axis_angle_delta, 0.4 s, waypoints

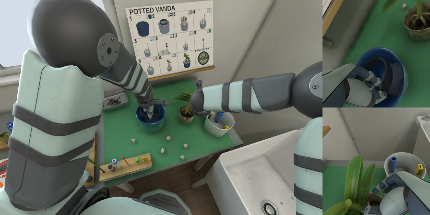R 561 -34 964, 58 52 -63, 27 -85 -45, 16, tips 12 20 104, 13 59 105, 5 37 62, -8 34 55. L 460 162 929, -34 -10 -94, -90 -26 35, 0, tips 13 -33 104, 19 -46 105, 4 -46 105, -8 -36 47. Base. Head 15 51. Camera 127 20 1445, 60 16 -78, 25 -97 0

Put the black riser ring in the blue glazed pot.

right position: 0.0 0.0 0.0; gripper: 1.6; thumb: 0.0 0.0 0.0; index: 0.0 0.1 0.0; middle: 0.0 0.0 -0.1; ring: 0.0 0.0 0.0
left position: 0.3 -0.1 -6.9; rotation: 0.66 -0.25 0.71 0.3; thumb: 0.0 -1.1 -0.4; index: -0.1 0.6 -0.3; middle: 0.0 0.7 -0.4; ring: 0.0 0.0 0.0
base: 0.0 0.0 0.0
